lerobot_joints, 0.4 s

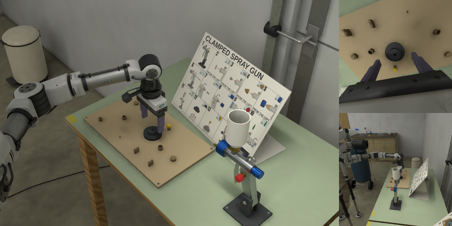R joints -35 84 82 81 -82 -97 -25, 834 -47 59, 0 0 -100, 33 95 0, 84. Torso joints 627. Base. Camera -36 -702 1030, 63 42 -65, 55 -83 -1
{"j1.pos": -35.3, "j2.pos": 83.8, "j3.pos": 81.5, "j4.pos": 80.7, "j5.pos": -82.2, "j6.pos": -97.0, "j7.pos": -25.3, "grip.pos": 76, "t1.pos": 627.2, "forward.pos": 0.0, "left.pos": 0.0, "turn_left.pos": 0.0}

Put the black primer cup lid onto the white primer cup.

{"j1.pos": -35.4, "j2.pos": 83.2, "j3.pos": 81.9, "j4.pos": 80.9, "j5.pos": -81.6, "j6.pos": -96.5, "j7.pos": -25.2, "grip.pos": 76, "t1.pos": 627.0, "forward.pos": -0.1, "left.pos": -0.1, "turn_left.pos": 0.0}
